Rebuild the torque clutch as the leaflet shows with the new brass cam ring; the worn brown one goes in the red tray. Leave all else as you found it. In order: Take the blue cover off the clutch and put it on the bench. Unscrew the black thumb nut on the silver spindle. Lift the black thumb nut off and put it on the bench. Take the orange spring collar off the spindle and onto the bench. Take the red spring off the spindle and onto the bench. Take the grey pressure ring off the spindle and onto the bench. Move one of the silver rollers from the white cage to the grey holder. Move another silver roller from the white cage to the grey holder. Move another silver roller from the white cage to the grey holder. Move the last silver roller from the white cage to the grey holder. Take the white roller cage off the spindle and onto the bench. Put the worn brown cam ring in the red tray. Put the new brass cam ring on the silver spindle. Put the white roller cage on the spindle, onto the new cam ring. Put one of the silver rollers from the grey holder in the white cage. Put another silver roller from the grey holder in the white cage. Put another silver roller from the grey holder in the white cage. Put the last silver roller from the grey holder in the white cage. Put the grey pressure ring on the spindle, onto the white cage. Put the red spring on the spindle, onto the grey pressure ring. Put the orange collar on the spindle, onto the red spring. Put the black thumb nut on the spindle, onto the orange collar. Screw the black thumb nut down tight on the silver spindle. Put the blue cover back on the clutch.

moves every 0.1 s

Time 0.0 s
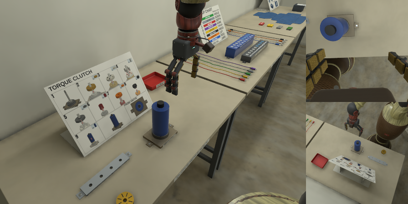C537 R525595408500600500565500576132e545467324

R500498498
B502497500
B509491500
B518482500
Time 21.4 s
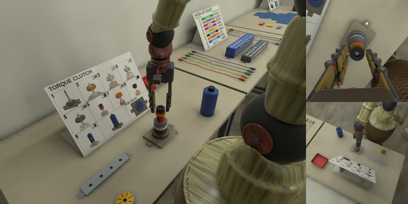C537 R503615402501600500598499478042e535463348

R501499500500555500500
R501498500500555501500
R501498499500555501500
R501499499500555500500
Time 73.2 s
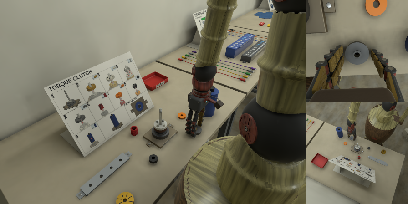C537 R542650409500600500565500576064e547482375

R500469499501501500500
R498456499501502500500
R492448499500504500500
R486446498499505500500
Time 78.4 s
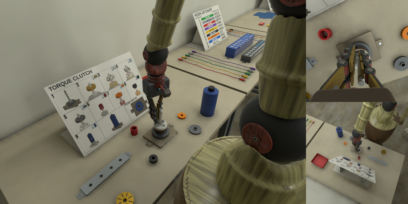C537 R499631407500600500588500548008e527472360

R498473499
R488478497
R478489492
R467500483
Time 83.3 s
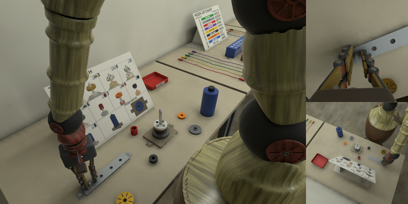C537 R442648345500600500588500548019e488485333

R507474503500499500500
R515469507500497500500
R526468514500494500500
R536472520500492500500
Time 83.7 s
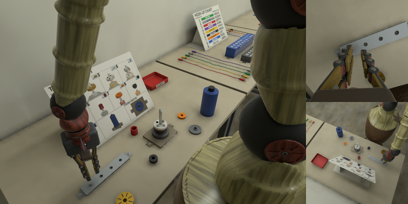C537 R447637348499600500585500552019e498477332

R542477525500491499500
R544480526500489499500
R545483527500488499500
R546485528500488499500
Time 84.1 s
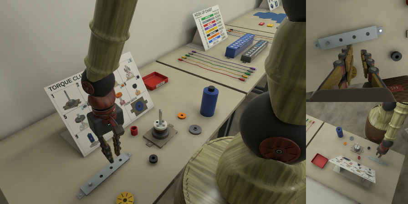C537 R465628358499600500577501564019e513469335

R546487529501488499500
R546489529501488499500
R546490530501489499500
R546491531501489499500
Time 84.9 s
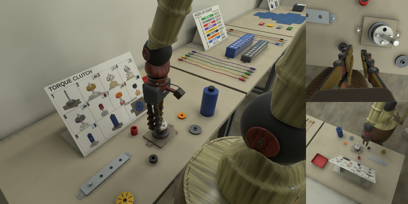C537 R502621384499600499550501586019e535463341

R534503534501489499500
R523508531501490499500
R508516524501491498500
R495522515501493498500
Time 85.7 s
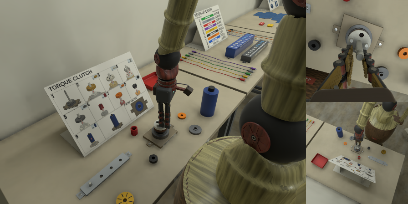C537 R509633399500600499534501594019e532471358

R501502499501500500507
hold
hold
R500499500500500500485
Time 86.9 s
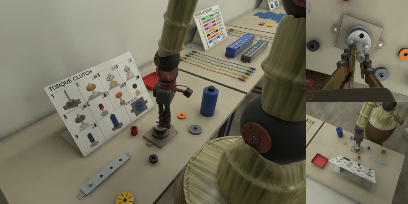C537 R509634399500600500533500594009e531472358

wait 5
R500498499
hold
hold
R501499499
hold
R501498499
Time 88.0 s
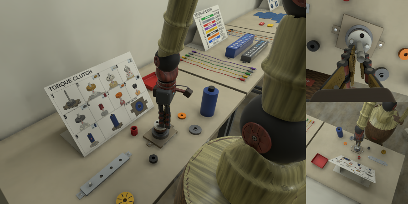C537 R509634399500600500533500594008e531472358

R500492499
R500485499
R501478499
R502475497
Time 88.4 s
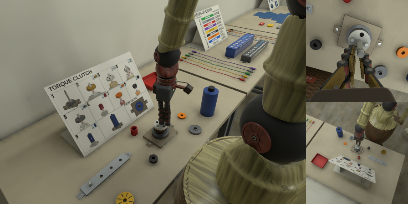C537 R509629399500600500533500594008e533468354

R502481489
R501491478
R494501466
R486507457
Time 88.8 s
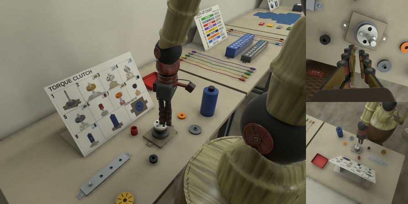C537 R508625390500600500534500594008e535465347

R478510454
R472512455
R468513459
R465514462
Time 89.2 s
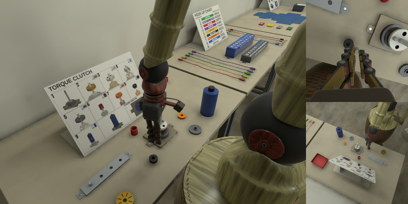C537 R497630372502600501533498594008e527466341

R463514464
R461514466
R459514469
R457515472
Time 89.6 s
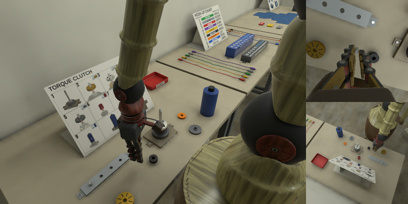C537 R481637358502600501533498594008e514471338

R454515477
R453514481
R455512488
R459510495
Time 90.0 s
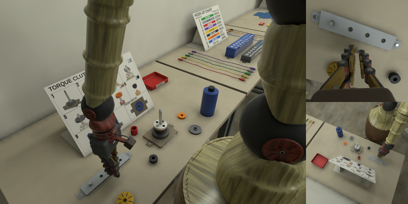C537 R461643350502600501533499594008e500478335

R469506501
R481502505
R492500504
hold
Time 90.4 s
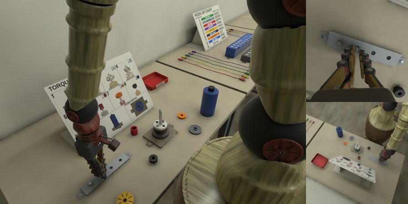C537 R452645351501600500533500594008e495482336

hold
R501498500
hold
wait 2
R502498501
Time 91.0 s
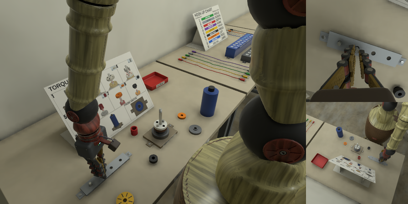C537 R452645351500600500533500594008e494482336

hold
hold
hold
R501500500
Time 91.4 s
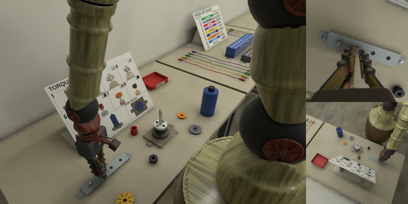C537 R452645351500600500533500594008e495482336

R501501500
R501502500
R501503500
R501504500
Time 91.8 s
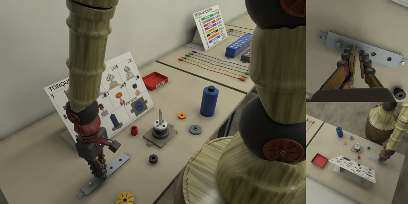C537 R452647351501600500533500594008e494483336

R501504500
R501503501500500501506
hold
R501499500500500500514
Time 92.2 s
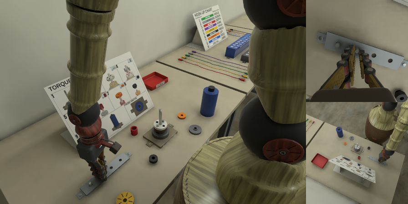C537 R452648351500600500533500594010e493484337

R501499500500500500509
hold
hold
hold
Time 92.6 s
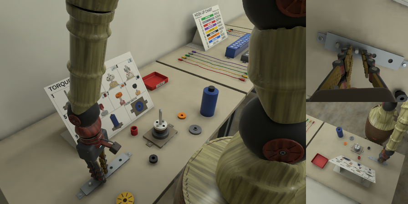C537 R452649351500600500533500594018e493484337

hold
hold
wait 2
R501491500
R502482501500500500504
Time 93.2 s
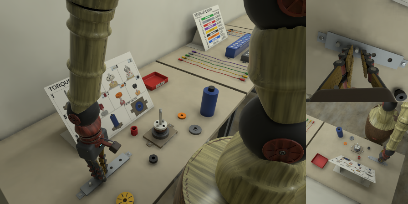C537 R452647351500600500533500594018e493483337

R506470505500497500500
R513463511500493500500
R523462521500488500500
R531466529500484500504
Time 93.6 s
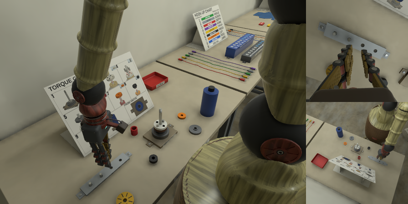C537 R458632357499600500521500598022e505474336

R536472535500482499500
R539477538500482499500
R541481539501482499500
R542485540501481499500
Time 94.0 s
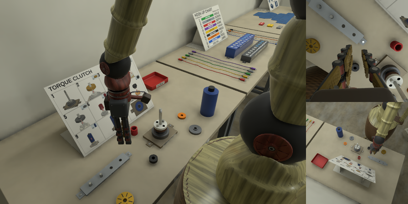C537 R474623373499600500495500600022e519467339

R543488541501481499500
R543492541501481499503
R542498540501482499503
R540504538501482499503
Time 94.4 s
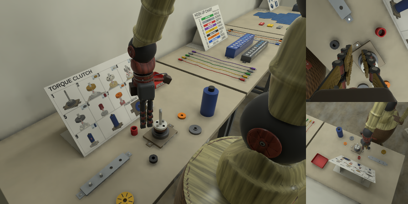C537 R491622390499600499468501595023e528465345

R533514531501484499503
R524521522502486499494
R514525511501491499500
R506523504501496499490
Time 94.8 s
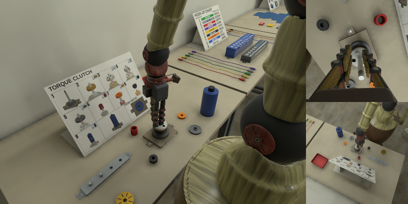C537 R499630398499600499453501588025e529470354

R502516500
R501508499
R501502500
hold
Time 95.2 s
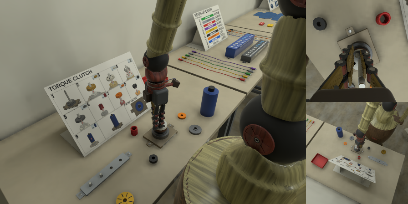C537 R500634398500600500453500588015e527473358

hold
R500499499501500500485
hold
R501498499500500500500
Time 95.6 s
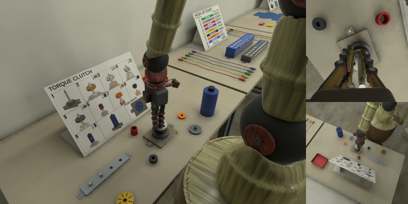C537 R499634398500600500453500588014e526473357

hold
hold
hold
hold
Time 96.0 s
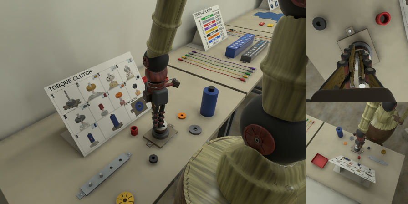C537 R499634398500600500453500588009e527473357

hold
hold
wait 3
R500499499
hold
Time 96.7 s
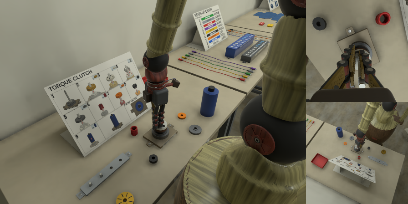C537 R499634398500600500453500588008e526473357

hold
hold
R501491499
R501483499
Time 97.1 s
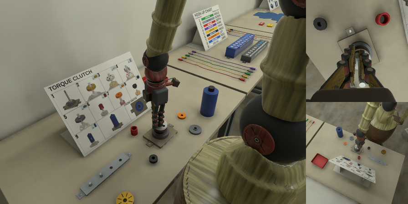C537 R499632398500600500453500588008e527472357

R499475497
R495475493
R485483486
R475496477
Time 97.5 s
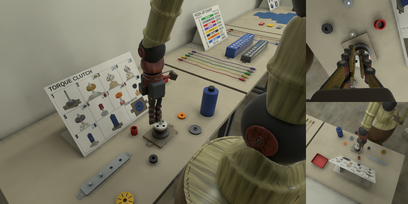C537 R495624394500600501453500588008e529467350

R465508469
R460515464
R459519463
R460521463
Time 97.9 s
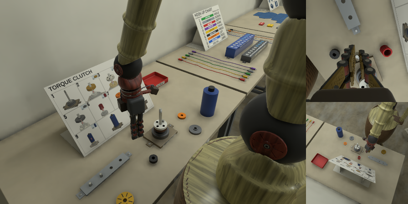C537 R478631380501600501453500588008e519470346

R461522463
R462523463
R463522466
R467521469
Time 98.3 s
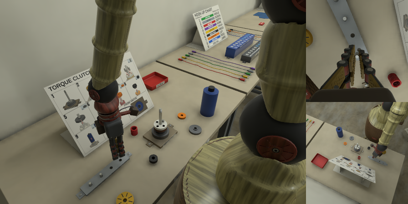C537 R462641365501600501453500588008e504477343

R476516477
R485510486
R494503494
hold
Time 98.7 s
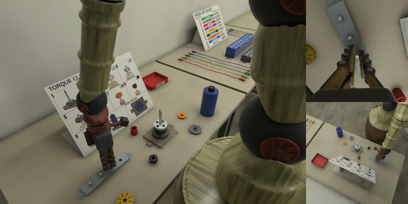C537 R456645359500600500453500588008e497481341

hold
R501499500
hold
hold
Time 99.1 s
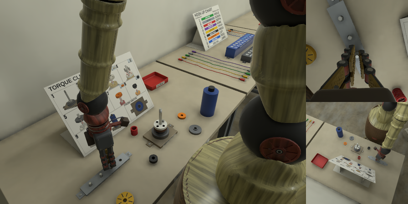C537 R456645359500600500453500588008e497482341

R501499500
R501500500
R501502500
R501504500
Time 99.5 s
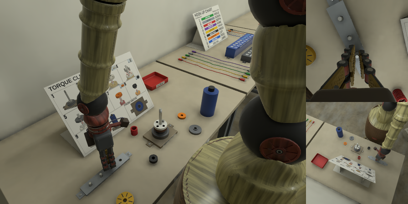C537 R456646359500600500453500588008e497482341

R501505500
R501504500
R501503500500500501506
hold
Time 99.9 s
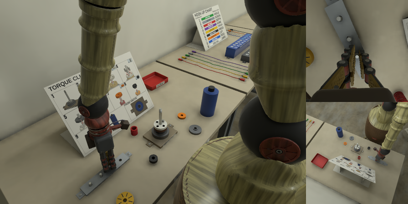C537 R456648359500600500453500588008e495484342

R502499500500500500514
R502499500500500500510
R501499500
hold
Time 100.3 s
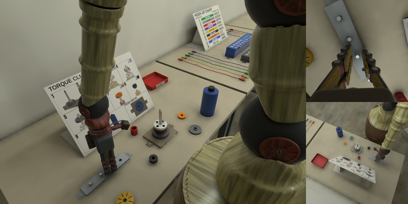C537 R456649359500600500453500588021e495484342

hold
hold
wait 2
R501492500
R501483501
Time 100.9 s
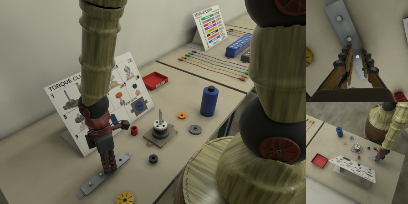C537 R456648359500600500453500588018e496483341

R504469503500498500500
R509459507500497500500
R516455515500494500500
R524457523500492499500
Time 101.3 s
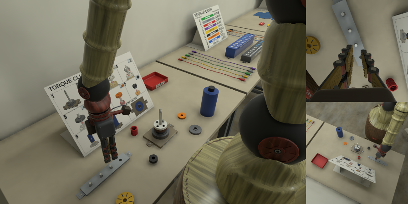C537 R459633362499600500448499586018e507473339

R530462529500490499500
R533467533500489499500
R536471534500489499500
R537473536500489499500
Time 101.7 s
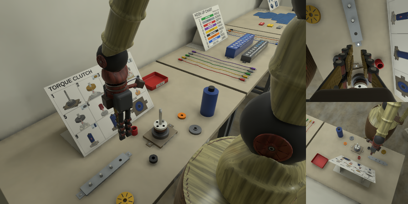C537 R472619375499600500436500577018e522465339

R538476537500488499500
R539479537501488499500
R540481537501488499500
R541483538501488499500
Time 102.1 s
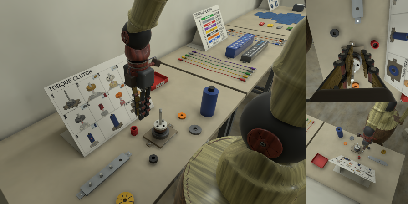C537 R487610391499600500424499565018e533461340

R542488538501489499500
R542493538501489499500
R538501533501488498500
R531510526501488498500
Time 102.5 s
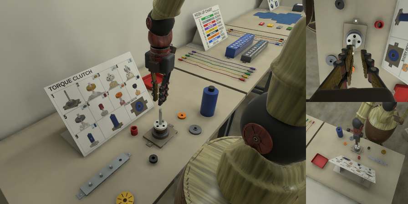C537 R504607406499600500414499551018e538461344

R520523514501489499500
R509534504501490499500
R500543495501491499500
R496545492501493499500
